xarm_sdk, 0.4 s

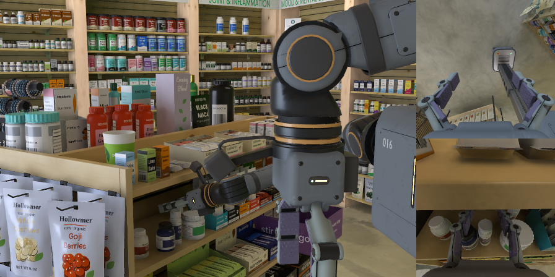R 522 -529 114, 69 -64 -35, -68 -73 0, 53. L 402 336 284, 0 0 -100, 0 -100 0, 106. Camera 539 775 506, -9 -98 -15, -100 9 0
right.set_servo_cartesian([522.1, -528.7, 114.0, 179.9, -69.7, -42.7])
right.set_gripper_position(425)
left.set_servo_cartesian([402.3, 336.3, 284.0, -180.0, 0.1, 0.0])
left.set_gripper_position(850)

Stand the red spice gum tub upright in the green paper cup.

right.set_servo_cartesian([498.5, -570.5, 123.9, 179.4, -77.9, -51.1])
right.set_gripper_position(404)
left.set_servo_cartesian([402.1, 336.4, 284.0, -180.0, 0.0, 0.0])
